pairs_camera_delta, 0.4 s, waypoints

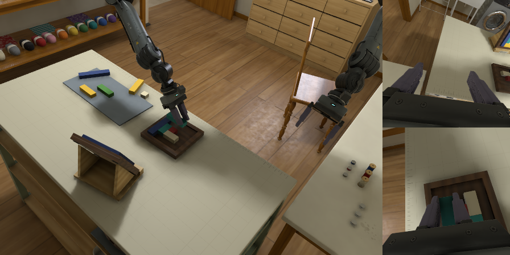R -35 -31 1285, 37 88 31, -63 48 -61, 28. L 406 16 1054, -60 80 0, -76 -57 31, 94. Base. Camera 939, 10 -73 -68

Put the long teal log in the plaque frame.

R: position x=+8 y=+15 z=+7 rotation rx=+0.1 ry=-1.1 rz=-1.0 grip=-28 | L: position x=+0 y=+0 z=+0 rotation rx=+0.0 ry=+0.0 rz=+0.1 | base forward=+0 left=+0 turn_left=+0.0
